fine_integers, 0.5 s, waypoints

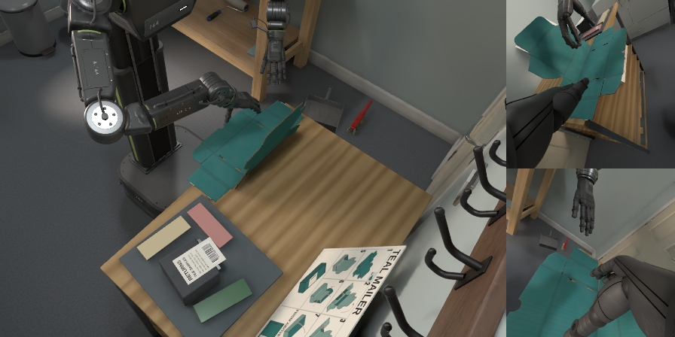R 411 1 940, 1 4 -100, 28 96 4, 81, tips 13 -11 103, 17 85 105, 4 90 105, -10 91 102, -24 88 86. L 333 258 901, 0 0 -100, -67 75 0, 25, tips 47 -87 63, 23 -121 82, 3 -129 86, -15 -121 81, -33 -101 74. Base. Camera 928 -659 1868, -31 47 -83, 77 64 7
41127,63,94021,4364,31063,616,8060,1323,-1103,10311,1727,8543,10539,389,9035,10525,-1035,9052,10185,-2404,8769,8584,33275,25759,90087,11208,-29340,-35,2490,4657,-8713,6255,2281,-12064,8154,343,-12861,8558,-1485,-12136,8143,-3326,-10127,7413,0,0,0

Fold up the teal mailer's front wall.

45688,-3180,87491,2186,31398,187,6776,1263,732,10560,1710,8039,10663,309,8323,10572,-1033,8391,10189,-2345,8360,8806,26732,18828,85323,12941,-28997,1220,2521,4742,-8723,6270,2285,-12061,8158,343,-12879,8512,-1482,-12139,8137,-3308,-10283,7170,-3,-5,0
